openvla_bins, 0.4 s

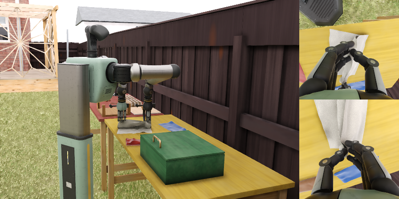R -18 154 2185, -4 94 34, -16 -34 93, 0, tips 0 -13 145, 23 -2 146, 0 5 148, -23 -1 146. L -216 157 2154, -4 96 28, -17 -29 94, 0, tips 0 11 145, 23 4 145, 0 -6 148, -23 2 145. Base. Camera 634, 1 -98 -18

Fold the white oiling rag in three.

132 148 109 131 128 128 0 128 128 128 128 128 128 128 128 128 128 128 128 131 147 109 134 128 128 0 128 128 128 128 128 128 128 128 128 128 128 128 128 128 128
